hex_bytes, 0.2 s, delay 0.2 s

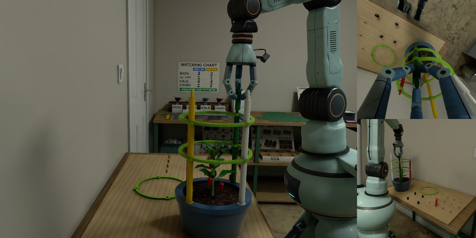R 182 96 904, -1 100 -3, -10 -3 -99, 10, tips 0 -13 146, 11 6 146, -12 7 145. Base. Camera 1257, 0 19 98, 100 -2 0

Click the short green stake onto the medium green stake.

8007FB87F800800800FFF8008008007ED7F37F48127F87F3800800800
